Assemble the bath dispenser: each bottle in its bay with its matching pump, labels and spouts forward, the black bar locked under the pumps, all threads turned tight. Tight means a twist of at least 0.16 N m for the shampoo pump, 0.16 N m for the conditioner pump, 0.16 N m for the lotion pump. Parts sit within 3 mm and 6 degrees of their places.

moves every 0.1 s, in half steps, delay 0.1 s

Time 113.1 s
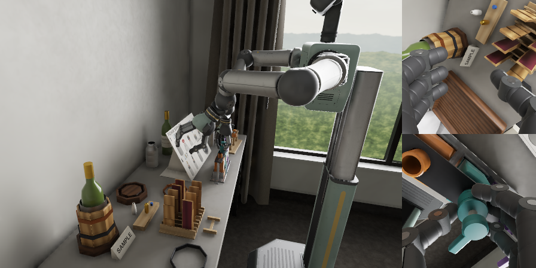C521 R539646593498600505450495587027t500480644i523512644m500525647r477512645e568526639 L489596484438578498577562512048t500534645i523468647m500468647r477468647e565526419

Ri500499500m500481494
R506504501498506501500
R503504501498548501500
R502504499499592498500
R500504500499614498500
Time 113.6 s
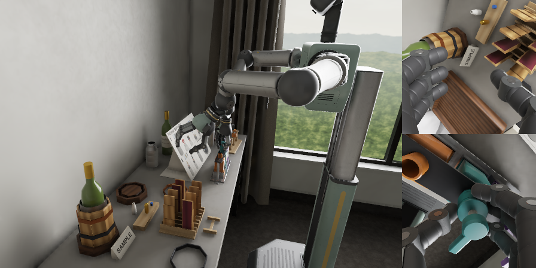C521 R539646592498600504463495593027t500480644i523512644m500525647r477512645e568527640 L489596484438578498577562512048t500534645i523468647m500468647r477468647e565526419

R500504500500618500500
R500504500500620500500
R501504502498620501500
R502504503498618501500e512532511
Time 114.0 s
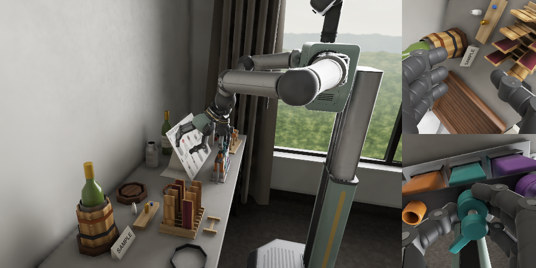C521 R538646592503600504545495589027t500480644i523512644m500525647r477512645e570535642 L489596484438578498577562512048t500534645i523468647m500468647r477468647e565526419

R503504505500618500500
R503506505499618498500
R503504505497618499500
R505504504498618501500
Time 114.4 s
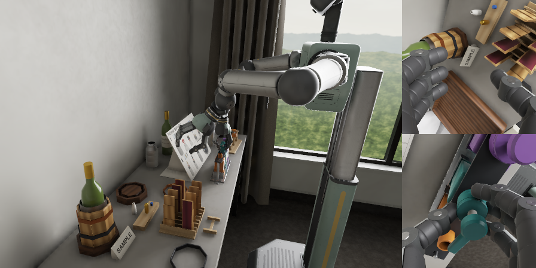C521 R538646593505600500597495523027t500480644i523511644m500525647r477512645e573541645 L489596484438578498577562512048t500534645i523468647m500468647r477468647e565526419

R506506506500618500500e516528513
R508506504499618498500
R508504504499618498500e511510512
R508504504500618500500e509508511
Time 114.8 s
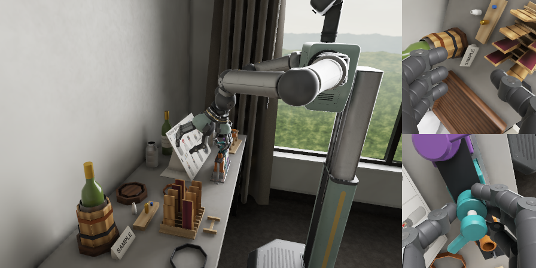C521 R538646594503600496580495440027t500480644i523511644m500524647r477512645e578547649 L489596484438578498577562512048t500534645i523468647m500468647r477468647e565526419

R509506503500620500500t500511497m500483494r500499499e514518510
R510504501500618500500
R510504501497620499500r500499500
R510506501497616499500
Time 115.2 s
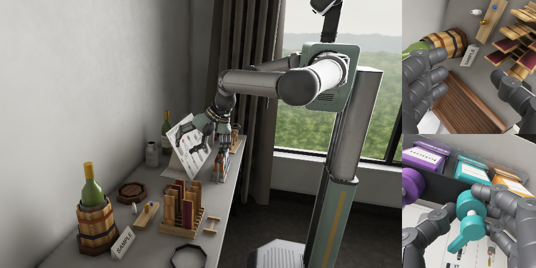C521 R539646594499600495506495400027t500479645i523511644m500524647r477511644e581550652 L489596484438578498577562512048t500534645i523468647m500468647r477468647e565526419

R509506499500614500500e506516498
R509504499500614500500e498506494
R508504497500610500500m500481494e497508492
R508504497497612499500e493502490
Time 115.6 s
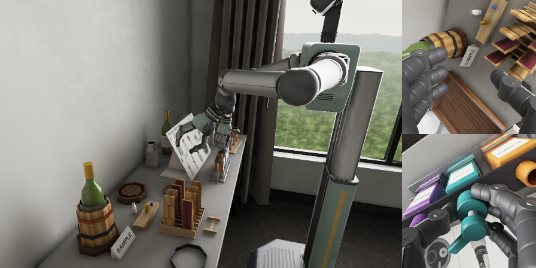C521 R539647594496600497430495429027t500480644i523511644m500525647r477511644e582553653 L489596484438578498577562512048t500534645i523468647m500468647r477468647e565526419

R507504496498612501500t500509498m500483495e488490489
R505504497500616500500t500504499m500492498e486496483
R505504497500616500500t500499500m500500501
R503504498500584500500i500501500m500501500r500501500
